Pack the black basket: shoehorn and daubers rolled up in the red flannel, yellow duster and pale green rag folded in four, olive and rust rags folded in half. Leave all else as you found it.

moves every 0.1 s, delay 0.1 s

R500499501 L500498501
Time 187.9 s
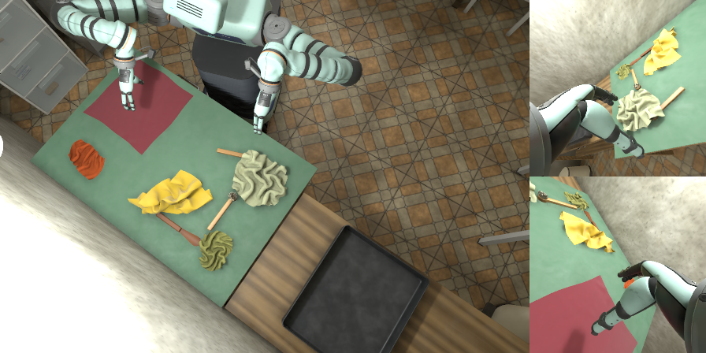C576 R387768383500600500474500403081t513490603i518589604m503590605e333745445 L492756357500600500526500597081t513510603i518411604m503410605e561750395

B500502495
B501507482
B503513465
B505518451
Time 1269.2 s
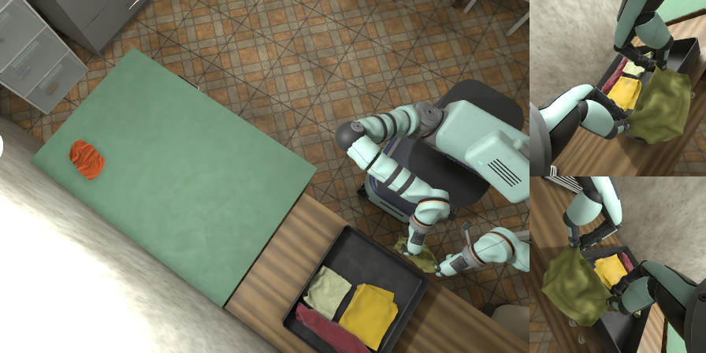C576 R604779259498600494472494404000t512528603i517536603m504536604e557739336 L625779244496600497579505562000t513473603i518462604m504465603e714734228

R502513505 L501513505
R502514503501500500500 L501515503
R501514502 L501515502501500499500
R501514501 L501514501
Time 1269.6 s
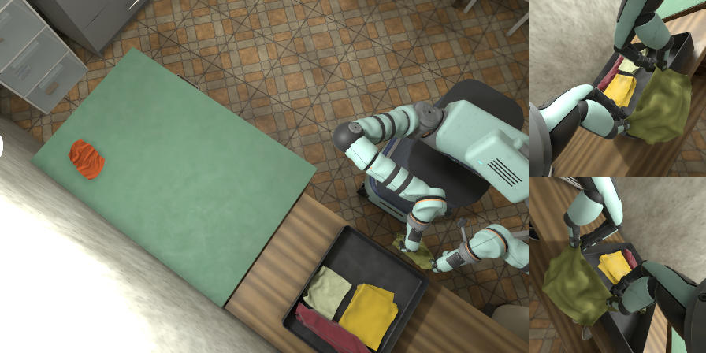C576 R605785260498600496472495404000t512528603i517536603m504536604e556742335 L626785246496600497579505562000t513473603i518462604m504465603e712736227

R500514500501500500500 L500513501
R499513499 L499513499
R497511496501500499500 L497512495501500499500
R495509492 L494509492
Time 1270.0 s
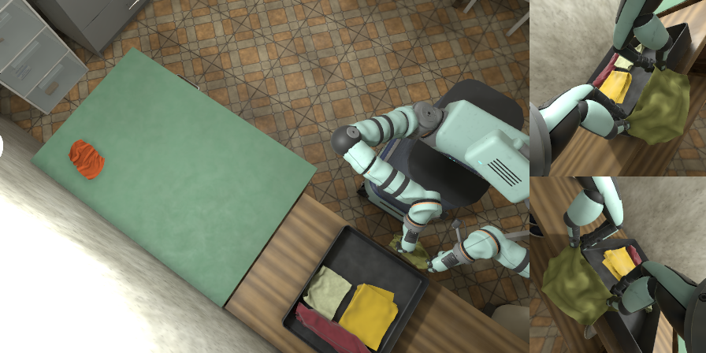C576 R605792260499600497473497404000t512528603i517536603m504536604e555745334 L625792245497600498579504562000t513473603i518462604m504465603e711740226

R493506490501500500500 L493506490501500499500
R492505489502500500500 L492504489
R492504489 L492504489500500499500
R492504489501500500500 L492504489501500499500
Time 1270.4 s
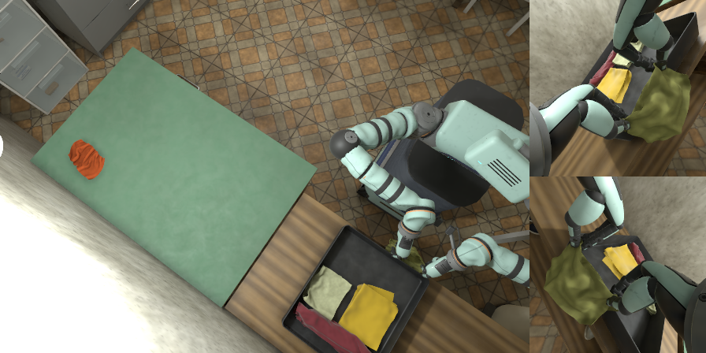C576 R601795255500600499473499404000t512528603i517536603m504536604e555748331 L622795241499600500579501562000t513473603i518462604m504465603e709743225

R492505489501500500500 L493505489501500499500
R493505489501500499500 L493506489501500499500
R493506490501501499500i497481488 L493506490501500499500
R492506490501501500500 L493506490501500499500
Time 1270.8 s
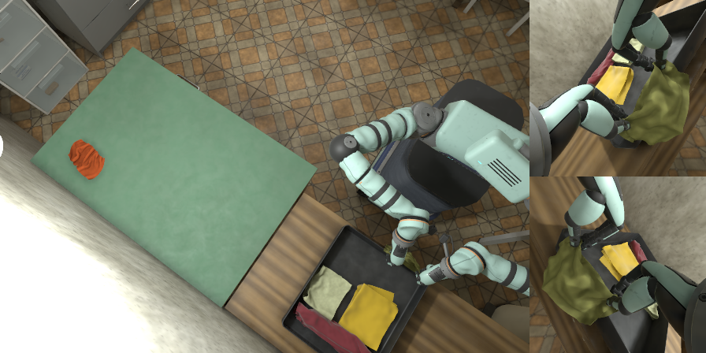C576 R598798250501600502473502404000t512528603i517536603m504536604e555751329 L618798235501600502579498562000t513473603i518462604m504465603e706746224

R493506490502500500500 L492506490500500499500
R493506490 L492506490500500498500
R493507489501500500500 L493506490501500498500
R493507489502500500500 L493506490501500499500
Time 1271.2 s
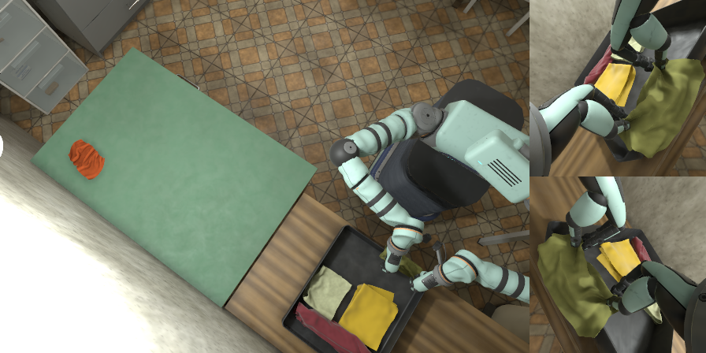C576 R594802245501600504472504404000t512528603i517536603m504536604e556754326 L615802231504600503579495562000t513473603i518463604m504465603e703749223

R493506490502500499500 L493507490501500499500
R493506490502500499500 L493507489502500498500
R493507490503500499500 L493507490502500498500
R493507490503500499500 L493507490501500498500
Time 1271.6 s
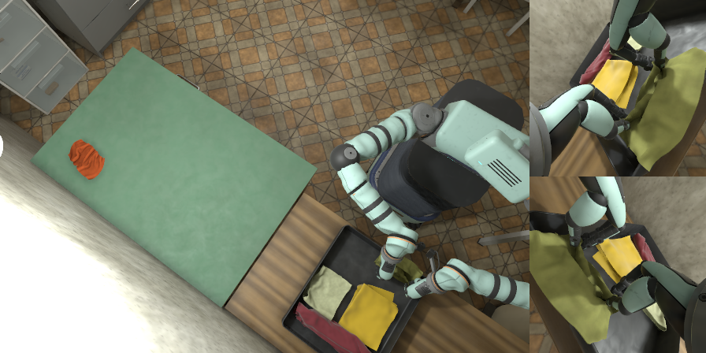C576 R591806240502600508473509404000t512528603i517536603m504536604e557757323 L611806226507600506578491561000t513473603i518463604m504465603e700752223

R493507490502500500500 L493507490501500498500
R493506490502500500500 L493506490502500498500
R494505491503500499500 L494505491502500498500
R495504493503500499500 L495504493501500498500
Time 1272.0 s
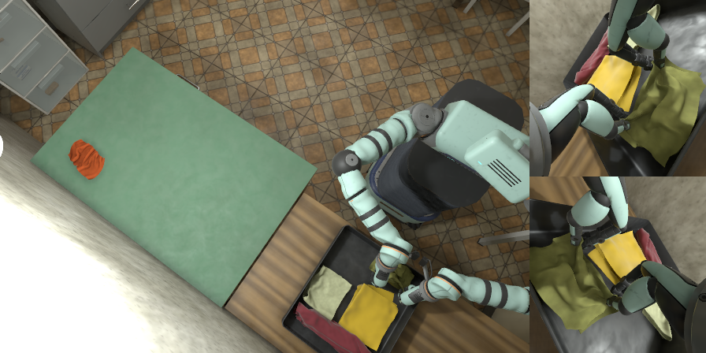C576 R587809235504599513473514405000t512529603i517536603m504536604e559760319 L608809221511599509578486561000t513473603i518463604m504465603e696755223

R497501496 L497501496501500499500
hold
Ri497481488
hold
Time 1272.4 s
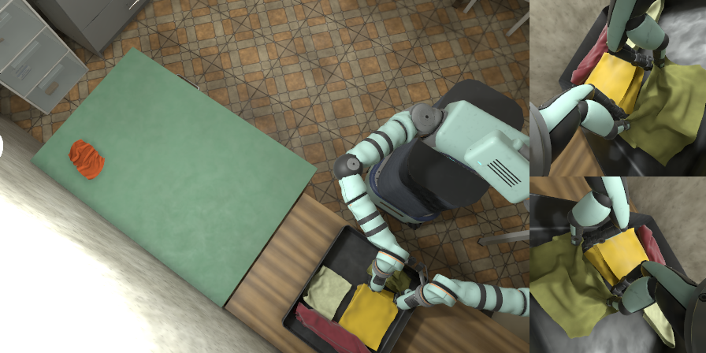C576 R586810233504599515473516405000t512529603i517536603m504536604e560760318 L607810219512599510578484561000t513473603i518463604m504465603e694756224

hold
L501499501
hold
hold
R499499499 L499499499
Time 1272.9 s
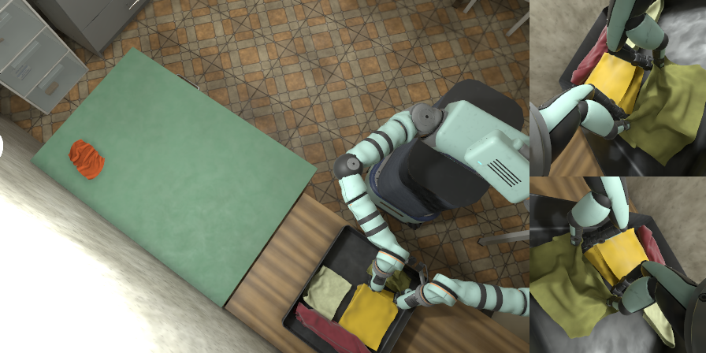C576 R586810234504599515473516405000t512528603i517536603m504536604e560760318 L607811219512599510578484561000t513473603i518463604m504465603e695756224

R498501497 L498500497
R497502496 L497501496
R497501497 L498501496
R499500499 L499500498
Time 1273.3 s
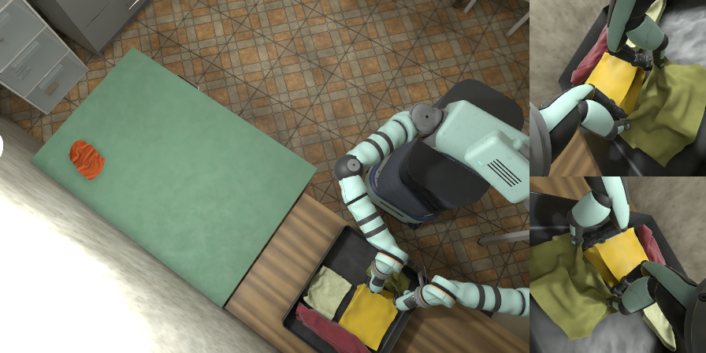C576 R585811232504599515473516405000t512528603i517536603m504536604e560761317 L605811218512599510578484561000t513473603i518463604m504465603e693757224

hold
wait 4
Rt505528487i497484490m501492495 Lt503471487i497518489m501506496
Rt503516494i500499498m500503498 Lt502482494i499504497m500495500
Rt501499500i500515502m500516501 Lt500499500i500486502m499482502
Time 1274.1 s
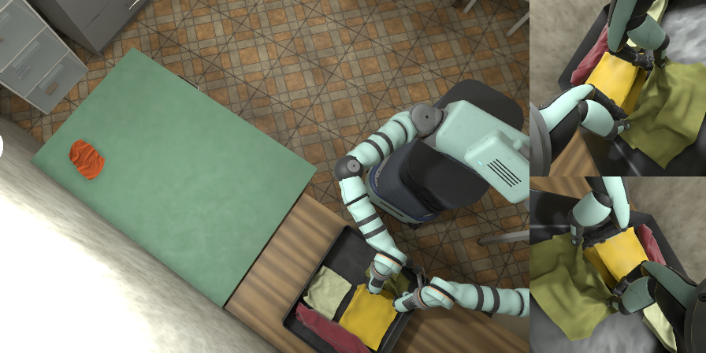C576 R585812232504599515473516405000t512529603i518536603m504536604e560761317 L605812217512599510578484561000t513473604i518462604m504465603e693757224

Rt501491501i501520502m500520502 Lt500507501i500480501m500478502
Rt501488502i500519501m500516501 Lt500511501i500481500m500481501
Ri499513500m500511500 Lt500509501i500488500
Rt500496501i499505500m500504500 Li500496500m500496500
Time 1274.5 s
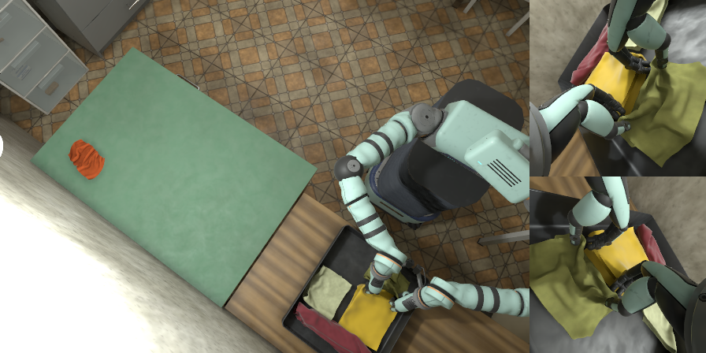C576 R585812232504599515473516405022t513522604i518556605m503556605e560761317 L605812217512599510578484561023t513478604i518443605m503443605e693757224

Lt500501500
Rt500501500i500499500 Li500501500m500501500
hold
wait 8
R500489500499500501500 L501489501499500501500
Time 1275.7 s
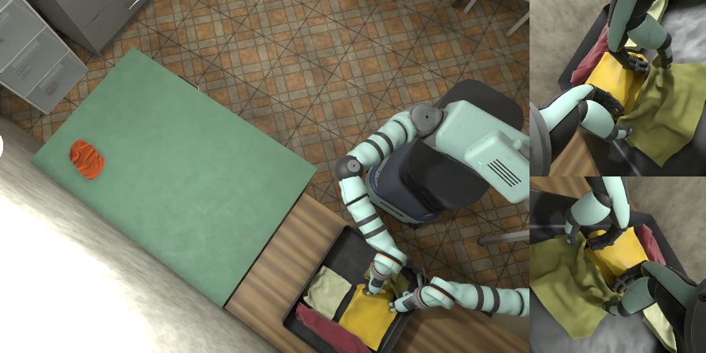C576 R585812232504599515473516405026t513520605i517559605m503559605e560761317 L605812217512599510578484561026t513480604i518441605m503442605e693757224

R500481500498500501500 L501481500498500502500
R499478503497500501500 L503478499498500502500
R496479505497501500500 L505479498498500502500
R494481507497501500500 L508481497498500502500
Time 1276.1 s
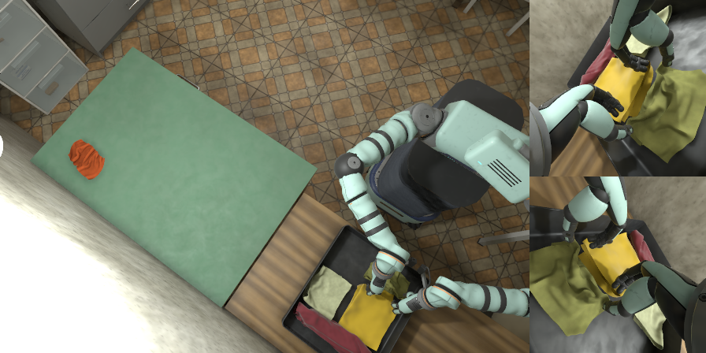C576 R584804232503599511472512405026t513520605i517559605m503559605e560758319 L606804216509599507578488561026t513480604i518441605m503442605e696753224

R492483509498501501500 L511483496499499502500e511492499
R491484511498502501500 L513485496499499502500
R490484512498502501500 L514485495498499502500
R490484512498501501500 L514484495
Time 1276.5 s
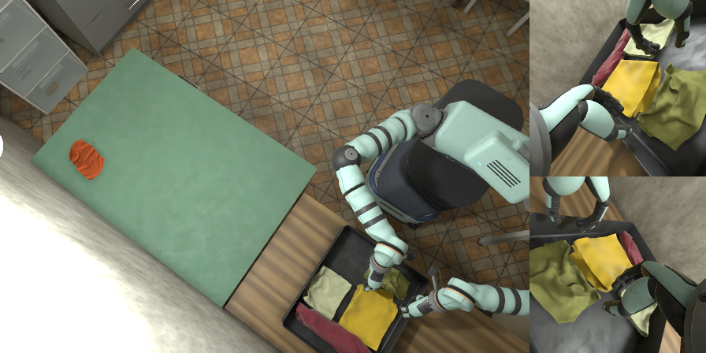C576 R579797236502600508470508405026t513520605i517559605m503559605e557755325 L611797214506600505578493562026t513480604i518441605m503442605e702750223

R491485512498501501500e496492512 L514485496499500501500
R491486512498501501500e496492513 L514485495498499502500
R491485512497502501500e495498512 L515485495498499502500
R490485512e495499512 L515486495499499502500
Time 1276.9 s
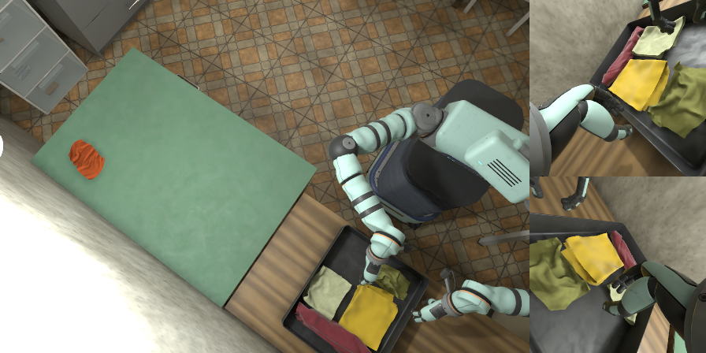C576 R575791241501600503468503405026t513520605i517559605m503559605e554752331 L617791212503600502577496563026t513480604i518441605m503442605e709747223

R490485512498501500500 L514485495499499502500
R491486512498501501500 L513485496498500501500
R492486511498502501500 L512486496498500501500
R495491507 L508491498
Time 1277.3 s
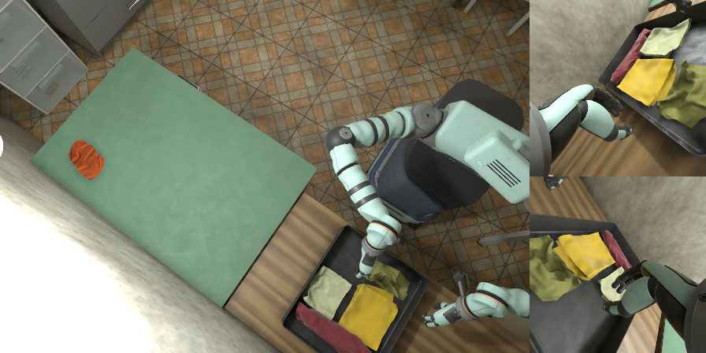C576 R570785246500600500466500406026t513520605i517559605m503559605e552750338 L623785209500600500577500564026t513480604i518441605m503442605e716745223

R499496502
hold
hold
R507503500500499500500 L497503506
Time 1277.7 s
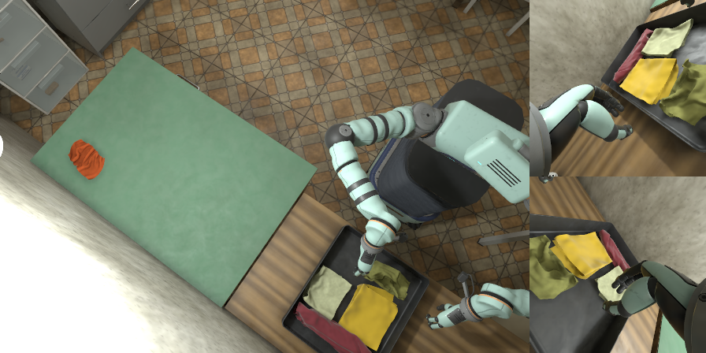C576 R570785246500600500465500406026t513520605i517559605m503559605e552749338 L623785209500600500577500564026t513480604i518441605m503442605e716745223

R513507498 L494507512500501500500
R515509497500499500500 L492509514
R516510497500498500500 L492510514500501500500
R516510497 L492510514500502501500
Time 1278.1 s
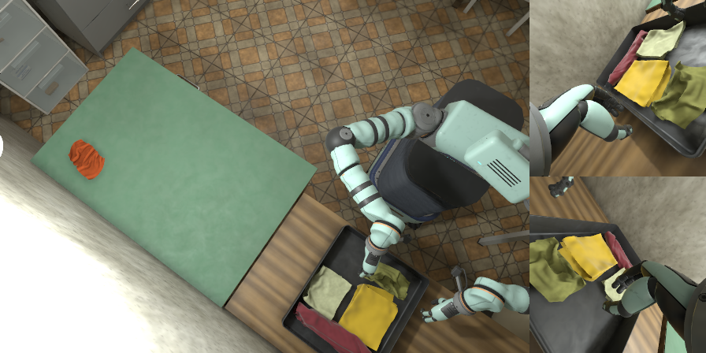C576 R576789245500600500467500405026t513520605i517559605m503559605e553751335 L620789214500600500578500563026t513480604i518441605m503442605e713746223

R516509497500499500500 L492509513
R516509497500498500500 L492509513500501500500
R515509497 L492509514500501500500
R515510498499499500500 L492510514500502500500
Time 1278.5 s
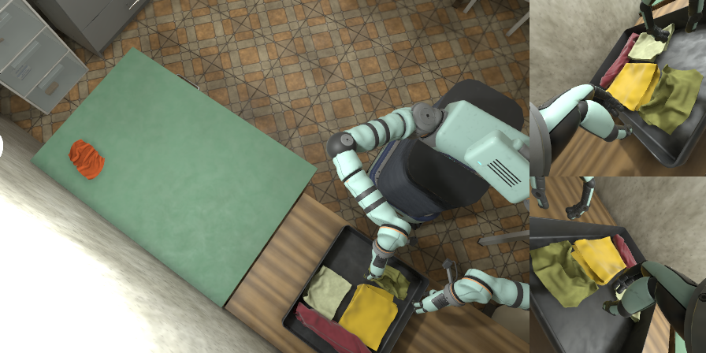C576 R582794243500600500469500405026t513520605i517559605m503559605e554752331 L616794220500600500579500561026t513480604i518441605m503442605e709748223

R514510498499499500500 L493510513
R513512498500499500500 L494512511
R511514498 L495514509
R509515498 L496515508
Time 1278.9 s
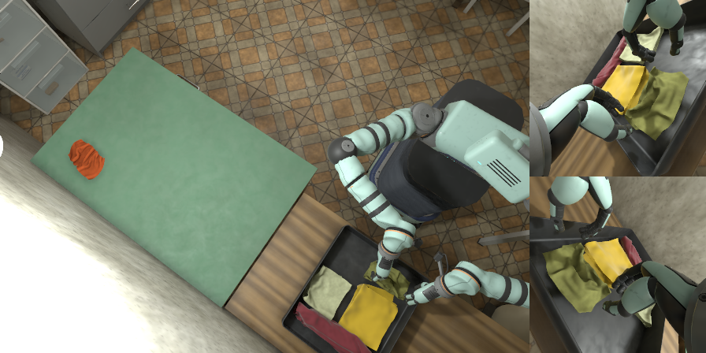C576 R588800242500600500470500404026t513520605i517559605m503559605e555755328 L613800224500600500580500560026t513480604i518441605m503442605e705750223

R508515498 L496515507
R505515498 L496515504
R503515498 L497514502
R501512498 L498511500
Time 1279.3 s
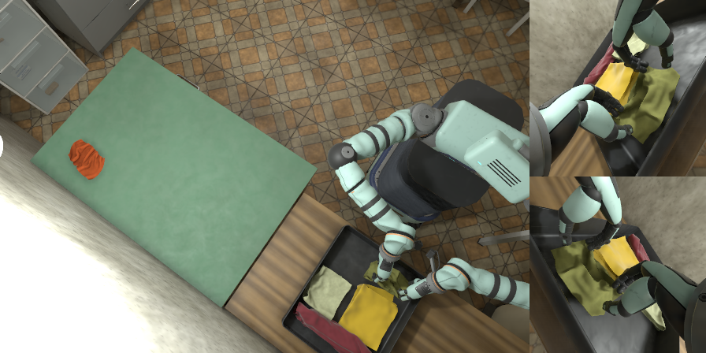C576 R590808240500600500470500404026t513520605i517559605m503559605e555759325 L611808226500600500580500560026t513480604i518441605m503442605e702754222

R499508498 L499509499
R499504499 L500504499
L500500500
R501498501
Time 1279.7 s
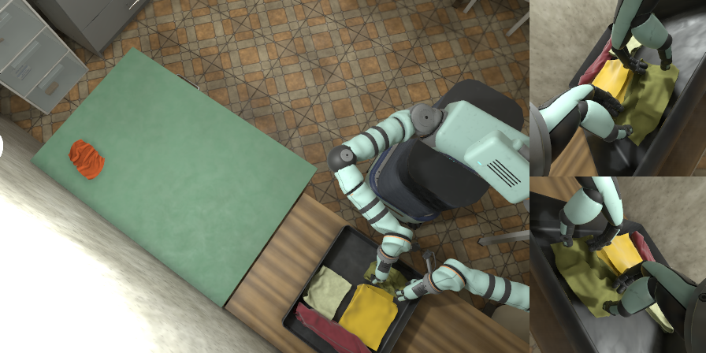C576 R590810239500600500470500404026t513520605i517559605m503559605e555760325 L610810225500600500580500560026t513480604i518441605m503442605e702756222

hold
hold
R501500501 L500500501
R500502500 L500502500
R500503500 L500503500
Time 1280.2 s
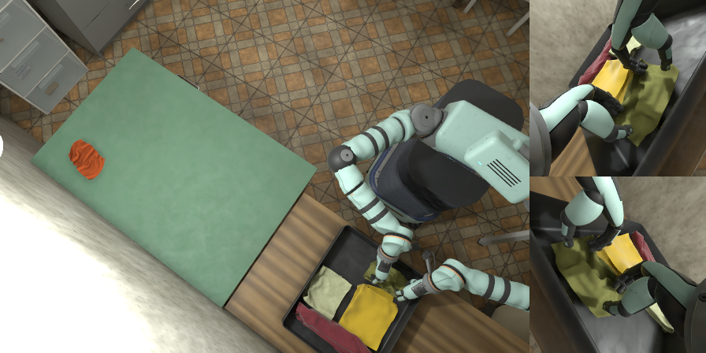C576 R590811239500600500470500404026t513520605i517559605m503559605e555761325 L610811225500600500580500560026t513480604i518441605m503442605e701756222

R500503500 L500503500
R500503500 L500503500
R500502500 L500502500
R500501500 L501501500
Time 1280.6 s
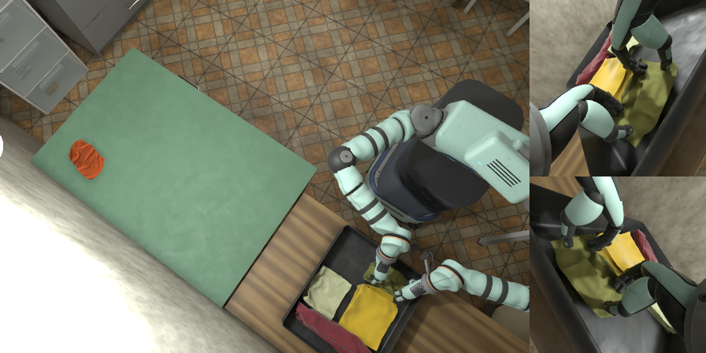C576 R589813239500600500471500404026t513520605i517559605m503559605e555762324 L610813225500600500580500560026t513480604i518441605m503442605e701757222

hold
hold
hold
R499498502 L502498499
R496498502 L503498497
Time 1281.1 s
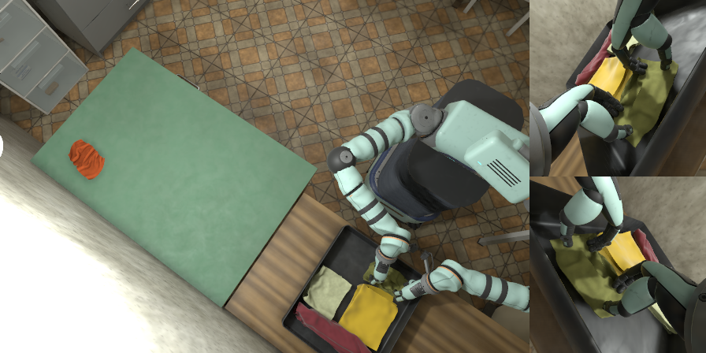C576 R589813239500600500470500404026t513520605i517559605m503559605e555762325 L610813224500600500580500560026t513480604i518441605m503442605e701757222

R495498502 L503498497
R496498503 L503498497
R496498503 L503498497
R495498503 L504499498
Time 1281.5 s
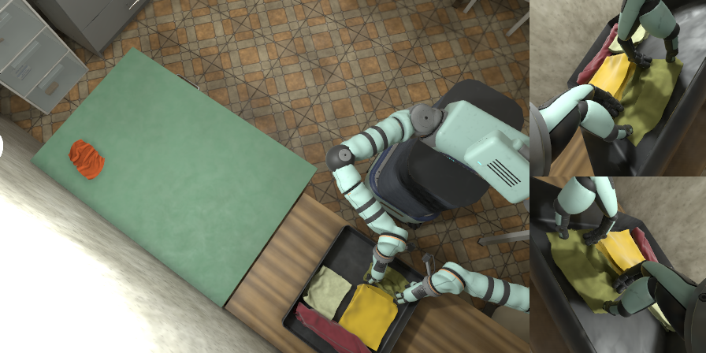C576 R587813240500600500471500404026t513520605i517559605m503559605e554762326 L611813223500600500580500560026t513480604i518441605m503442605e703758221

L503499499
R500499501
hold
hold
R501489502 L500492502e497494502
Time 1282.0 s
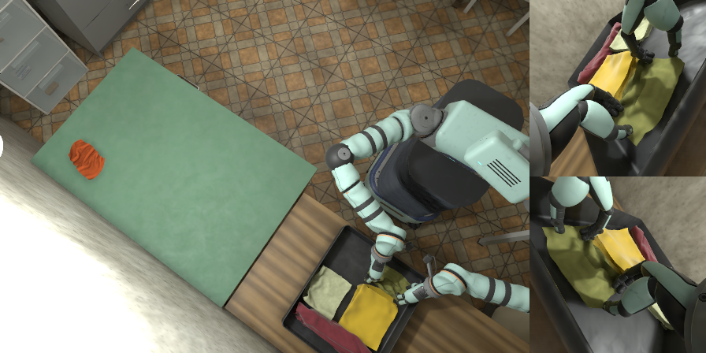C576 R586813240500600500471500404026t513520605i517559605m503559605e554762327 L612813222500600500580500560026t513480604i518441605m503442605e703758221

R500480503 L501486502500499500500e498492502
R500476504 L501484503500498500500
R499478504 L500486504500498500500
R495480505 L498488504500497500500
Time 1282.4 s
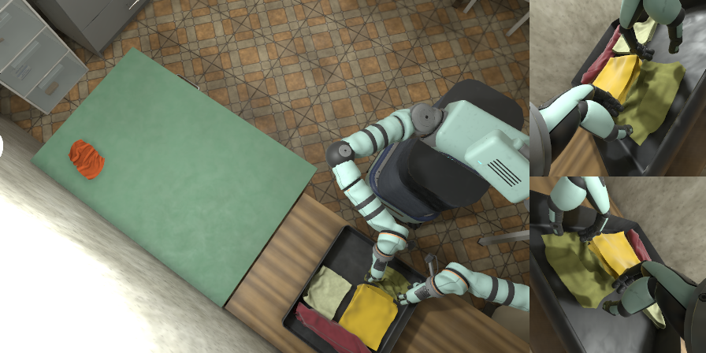C576 R586806241500600500470500404026t513520605i517559605m503559605e554758329 L612809223500600500579500562026t513480604i518441605m503442605e703754222

R492482508500501500500 L497492506500496500500
R489484511500502500500 L495493506499496500500
R488486512500502500500 L495495507500496500500
R487487512500503500500 L495496508500496500500
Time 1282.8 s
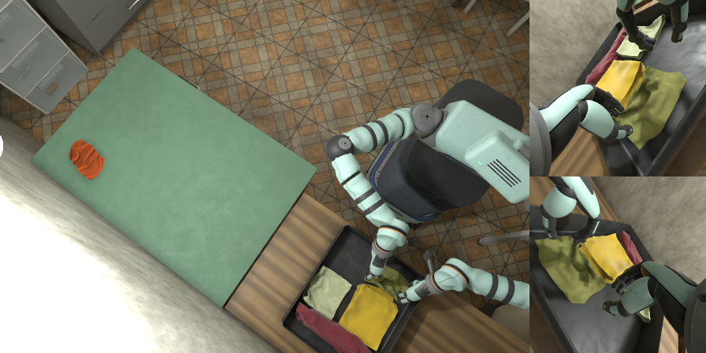C576 R581799245500600500469500405026t513520605i517559605m503559605e552755334 L610806225500600500575500566026t513480604i518441605m503442605e700751223

R486487511e497493513 L495496507500496500500
R487487512500502500500 L495496507500496500500
R487486512500503500500 L495497507500496500500
R487487512501503500500 L495497508500496500500
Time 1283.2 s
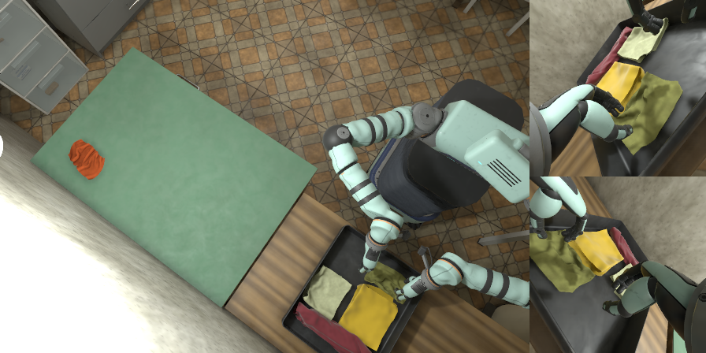C576 R575794250500600499465499406026t513520605i517559605m503559605e551751341 L607805228500600500570500571026t513480604i518441605m503442605e695750225

R487487511501502501500 L495497507500495500500
R487487511500502501500 L495498507500495500500
R487487512500503500500 L496499507500496501500
R487488513500503500500 L496500506499497501500
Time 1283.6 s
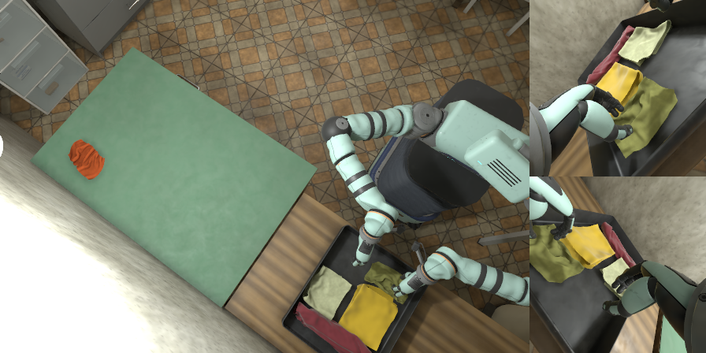C576 R569789254500600500462500408026t513520605i517559605m503559605e550750347 L605804231500600501565499576026t513480604i518441605m503442605e691748227

R487489513500502500500 L497501505499497500500
R486489513500502500500 L498503504500496500500
R486490513500503500500 L498504504500496500500
R487491512500503500500 L498504503500497500500
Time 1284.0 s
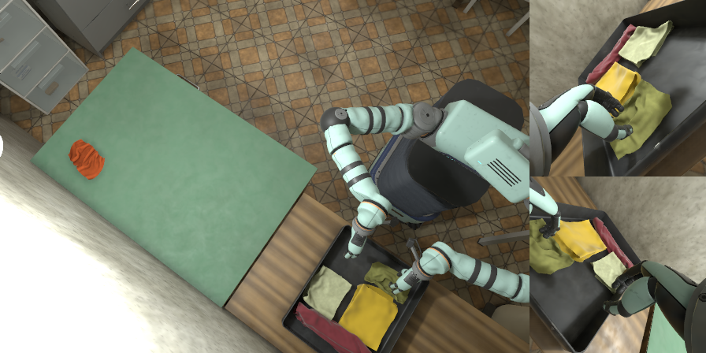C576 R562784260500600500458500409026t513520605i517559605m503559605e549749354 L603806233500600500561500579026t513480604i518441605m503442605e688748228

R487491512500503501500 L498504503500497500500
R489491510 L499504503
R492493508501501500500 L499502502500498500500
hold
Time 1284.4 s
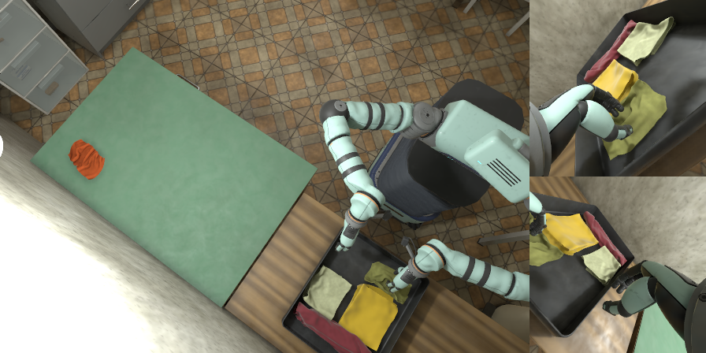C576 R556781265500600500455500411026t513520605i517559605m503559605e549748358 L602808234500600500558500581026t513480604i518441605m503442605e685749229

R500497501 L501499501
hold
R502498501
hold
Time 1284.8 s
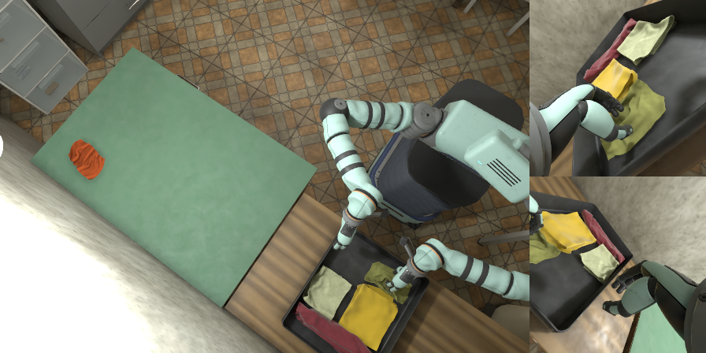C576 R556781265500600500455500411026t513520605i517559605m503559605e549748358 L601809234500600500557500582026t513480604i518441605m503442605e685749229

L501501500
L501504500
L501505500
L501505500
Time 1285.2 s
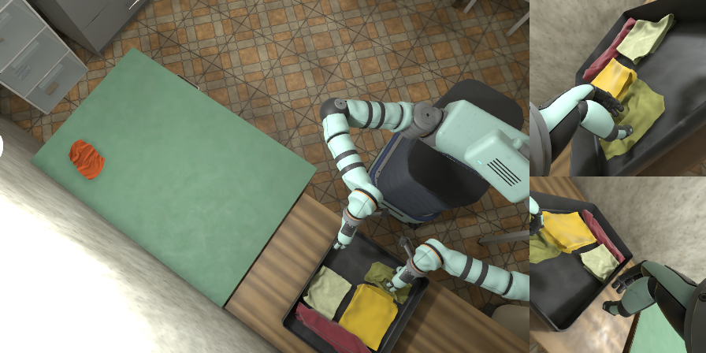C576 R556781265500600500455500411026t513520605i517559605m503559605e549748359 L601810234500600500557500582026t513480604i518441605m503442605e685750229

L501505500
L501504500
L501504500
L501504500
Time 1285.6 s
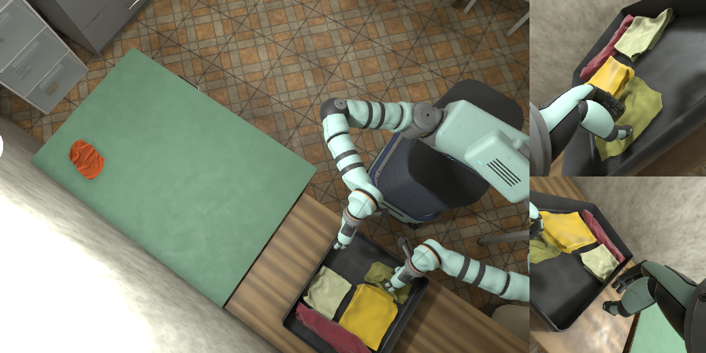C576 R556781265500600500455500411026t513520605i517559605m503559605e549748359 L601813234500600500557500582026t513480604i518441605m503442605e684752229

L501502500
hold
hold
L501500499t500503501i500496501m500495501
L500500499t500509500i500489500m500488500
